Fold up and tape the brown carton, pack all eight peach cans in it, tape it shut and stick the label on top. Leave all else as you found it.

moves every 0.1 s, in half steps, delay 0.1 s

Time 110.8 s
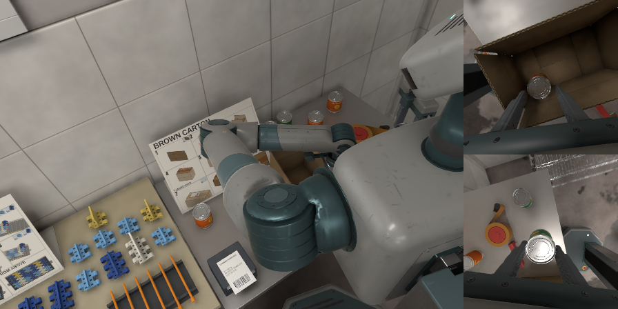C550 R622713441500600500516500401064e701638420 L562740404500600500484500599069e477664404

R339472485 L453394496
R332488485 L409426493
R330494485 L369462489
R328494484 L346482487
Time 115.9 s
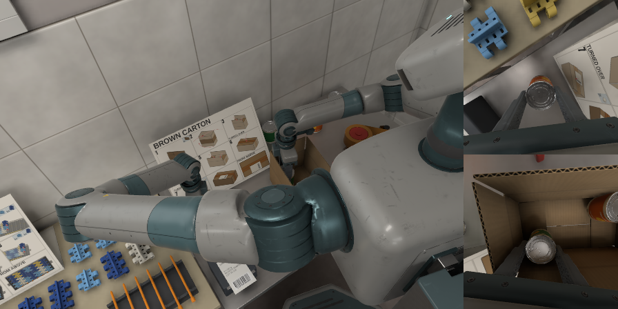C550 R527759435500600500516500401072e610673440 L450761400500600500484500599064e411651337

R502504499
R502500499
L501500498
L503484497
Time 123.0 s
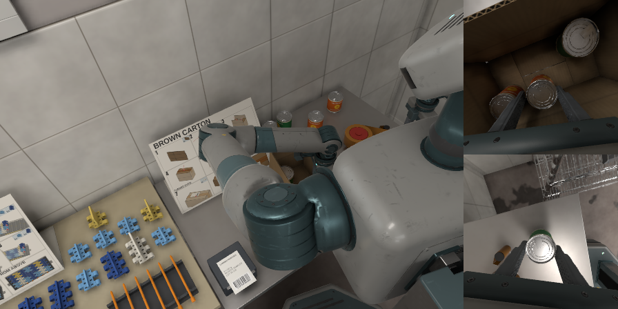C550 R652755470500600500516500401064e704648414 L556761417500600500485500599072e476671400

R485330491
R485326491500500500500
R480330489 L498496494
R459342480 L499476496
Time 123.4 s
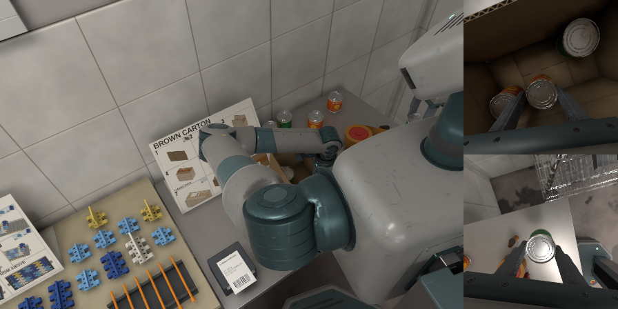C550 R650728469500600500515500401064e709638411 L556761417500600500485500599072e476671400

R433362466 L499450496500500500497
R398400451 L499428496
R372438439e453498556 L497416497e493450520
R353470431e436510569 L498398499e490438523
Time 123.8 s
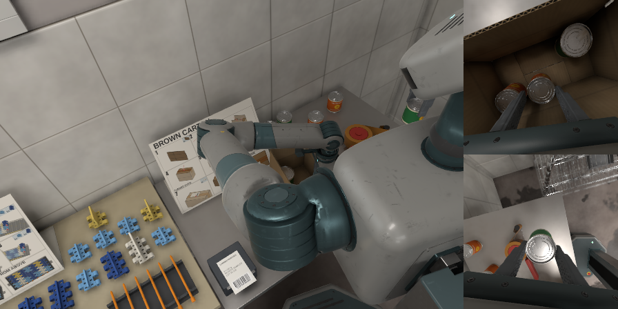C550 R637710462500600500515500401064e707634415 L557752416500600500485500599069e474667402

R349486430e423516576 L498378499e488426526
R349494428e409522580 L496362499e488418526
R348496427e398524583 L484364494500498500519
R348496425e388522584 L442392482500490500500
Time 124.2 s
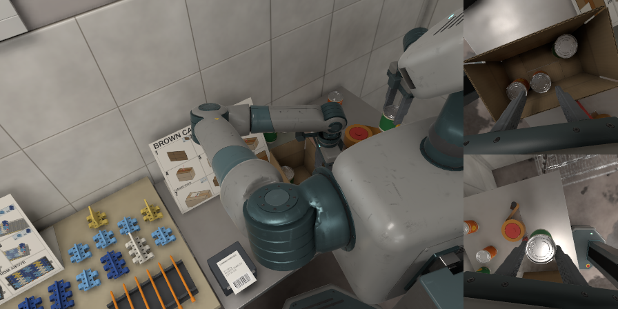C550 R615709453501600500515500401064e697636424 L556734417500600500485500599072e473658405

R348496425 L393430471498480501500
R346496427 L351462463498474501500
R346496427 L332480460498470501500
R346496427 L330484458500470500500
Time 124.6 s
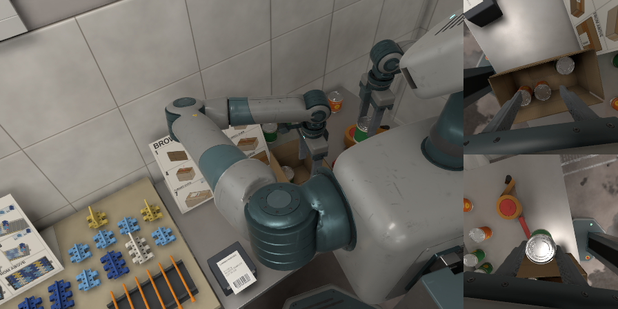C550 R588709440501600500515500401064e672641441 L536722412500600500473500596088e453648397

R350496426 L330486458500470500500
R350496426499502502500 L334486459500470500500
R350496426 L332486460498470501500e372468362
R350496426 L332488458499468502500e383464355
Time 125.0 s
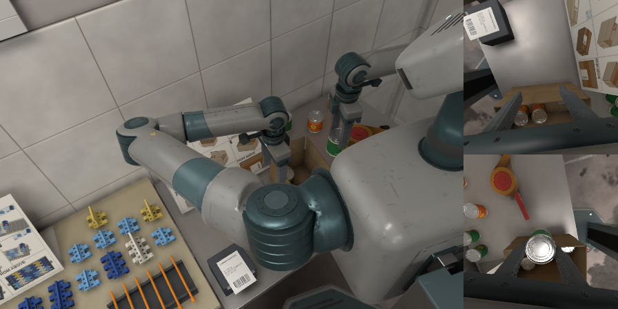C550 R563709429500600500515500401064e645646449 L509720406501600501457500590088e429644377

R352496427 L332488460499470502500e396464350
R364496433 L345488461499472502500e414470355
R383496442 L365488466500476500500e434472369
R423496460 L411490476501482502500
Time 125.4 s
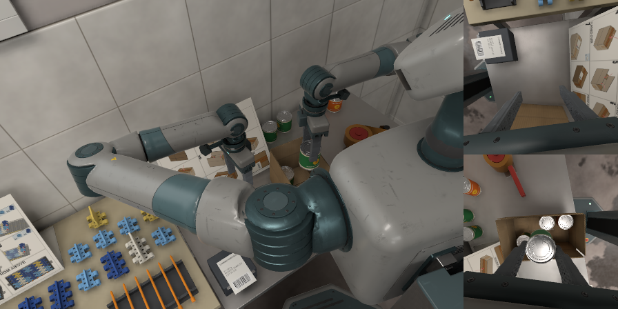C550 R542709420501600500515500401064e624647450 L485719401501600500444500583088e416640358

L455494487
hold
hold
hold
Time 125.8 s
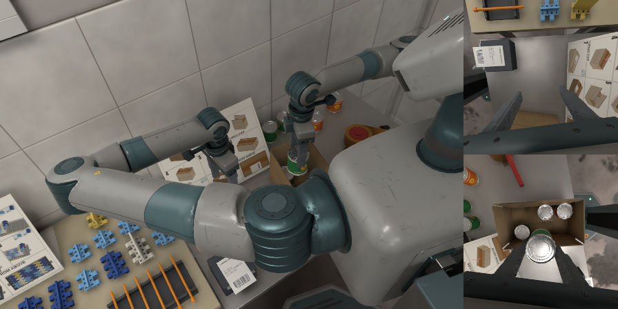C550 R535709416500600500515500401064e613648449 L476718399500600500439500580088e411637347

hold
R499496496
hold
R503496497
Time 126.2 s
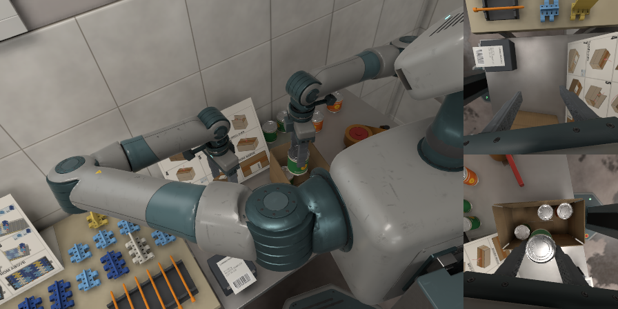C550 R535709416500600500515500401064e612648449 L476718399500600500439500579088e411637347

L506498498
hold
hold
hold
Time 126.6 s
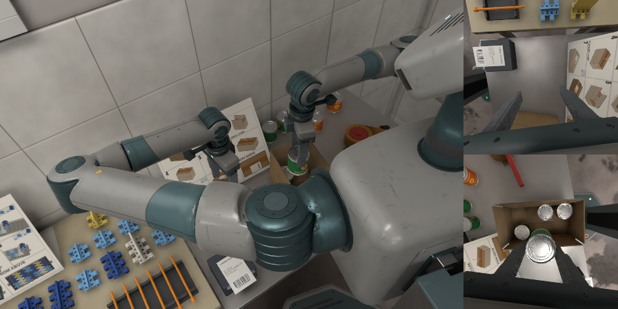C550 R535709416500600500515500401064e613648449 L476718399500600500439500579088e411637347

hold
R499538498
R497580497
R499612496
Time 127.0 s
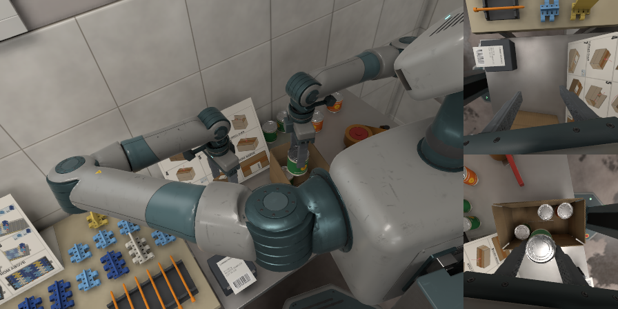C550 R534711416500600500515500401064e612649449 L476718399500600500439500580088e411637347

R499618496e503566481
R501612498e505560480
R503606497e505556480
R504596499
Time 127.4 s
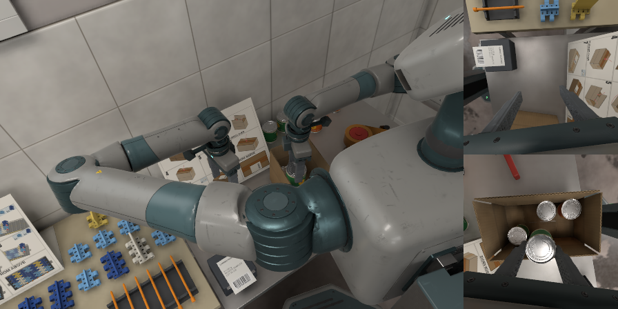C550 R534733416500600500515500401064e613662445 L476718399500600500439500580088e411637347

R504588499
R504582499
R504578499
R503578497
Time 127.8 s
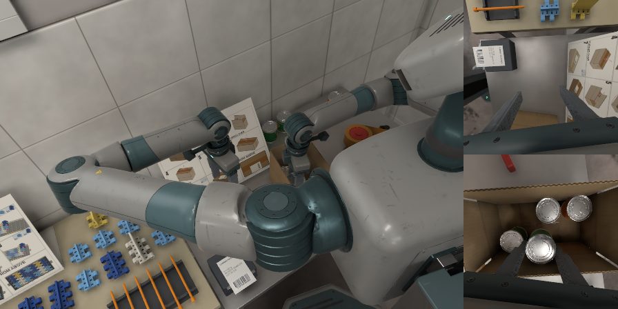C550 R534747416500600500515500401064e614670442 L476718399500600500439500580088e411637347

R501574498
R499560504
R494542510
R489522520
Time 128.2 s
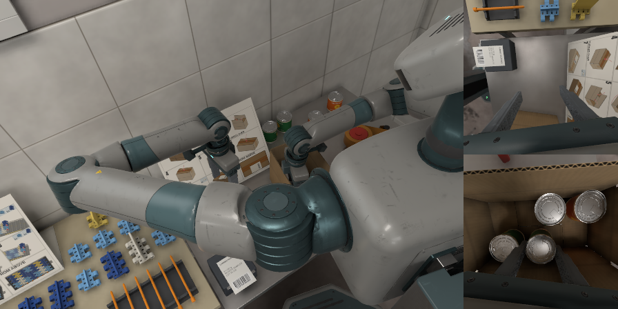C550 R534758416500600500515500401064e614675439 L476718399500600500439500579088e411637347

R486510524
R483504529
R483504529500500500510
R485502521500500500508
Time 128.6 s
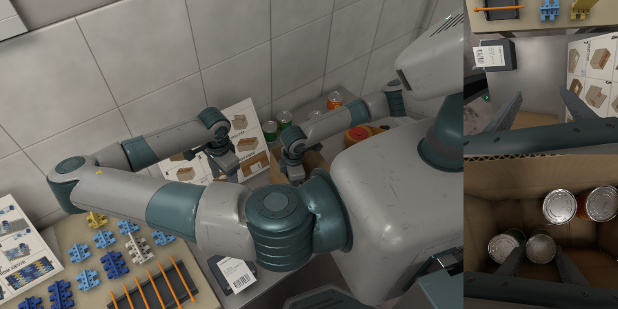C550 R531760421501600500515500401064e612675439 L477718399500600500439500580088e411637347

hold
hold
hold
hold
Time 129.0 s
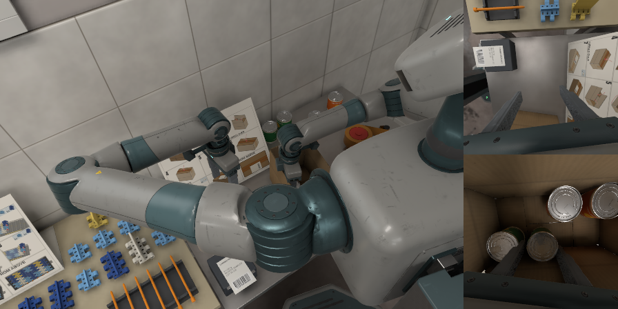C550 R530760422500600500515500401071e611675439 L476718399500600500439500579088e411637347

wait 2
R503498503
R503480503
R503460503e502474514
R503440503
